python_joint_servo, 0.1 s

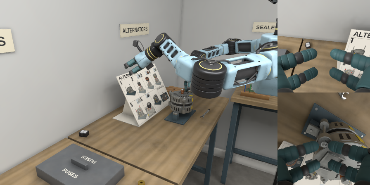R joints 81 40 -92 109 74 -77 -49, 460 -96 138, 15 8 -99, -51 86 0, 13, tips 19 -15 109, 19 14 109, -19 14 109, -19 -14 109. L joints 76 62 -65 108 -134 70 -36, 628 299 331, 79 9 -61, 12 -99 0, 18, tips 19 17 109, 19 -17 109, -19 -18 109, -19 17 108. Torso joints 786. Base. Camera 83 1064 565, 50 -79 -34, -84 -54 0
right.servo_j([1.418, 0.694, -1.612, 1.911, 1.296, -1.349, -0.858])
right.gripper.move(0.013)
right.move_thumb(0.019, -0.015, 0.109)
right.move_index(0.019, 0.014, 0.109)
right.move_middle(-0.019, 0.014, 0.109)
right.move_ring(-0.019, -0.014, 0.109)
left.servo_j([1.319, 1.079, -1.142, 1.890, -2.340, 1.223, -0.631])
left.gripper.move(0.018)
left.move_thumb(0.019, 0.017, 0.109)
left.move_index(0.019, -0.017, 0.109)
left.move_middle(-0.019, -0.018, 0.109)
left.move_ring(-0.019, 0.017, 0.108)
torso.move(0.786)
base.move(0.000, 0.000, 0.000)

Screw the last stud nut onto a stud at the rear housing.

right.servo_j([1.418, 0.705, -1.608, 1.884, 1.411, -1.306, -1.554])
right.gripper.move(0.003)
right.move_thumb(0.019, -0.010, 0.109)
right.move_index(0.019, 0.009, 0.109)
right.move_middle(-0.019, 0.009, 0.109)
right.move_ring(-0.019, -0.009, 0.109)
left.move_index(0.019, -0.018, 0.108)
left.move_ring(-0.019, 0.017, 0.109)
